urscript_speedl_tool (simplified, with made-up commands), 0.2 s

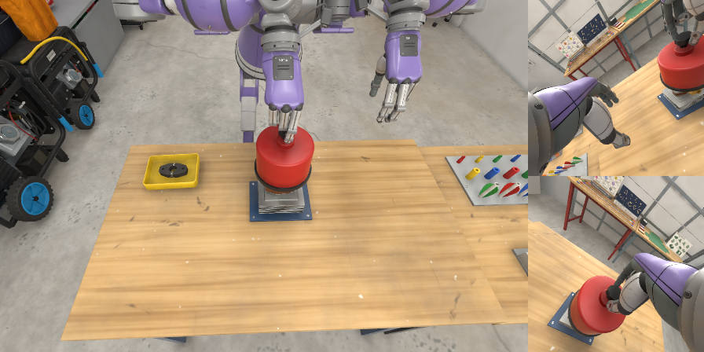R 48 353 371, 1 100 -1, 4 -1 -100, 18, tips 14 25 124, 15 71 125, 6 45 63, -10 43 56. L 256 358 456, 0 100 0, -3 0 100, 70, tips 15 -5 124, 24 -90 125, 6 -89 125, -10 -40 66. Base. Camera 631, 1 81 59, 100 -1 0

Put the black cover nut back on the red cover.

right: speedl(in_tool([0.000, 0.000, 0.000, 0.00, 0.00, 0.00]), a=5)
right: rq_move(196)
right: set_thumb([0.000, -0.013, 0.000])
right: set_index([0.000, 0.005, 0.001])
right: set_middle([0.000, -0.005, 0.010])
right: set_ring([0.000, -0.005, 0.010])
left: speedl(in_tool([0.000, 0.000, 0.000, 0.00, 0.00, 0.00]), a=5)
left: rq_move(69)
left: set_thumb([0.000, 0.000, 0.000])
left: set_index([0.000, 0.000, 0.000])
left: set_middle([0.000, 0.000, 0.000])
left: set_ring([0.000, 0.000, 0.000])
set_base([0.000, 0.000, 0.00])
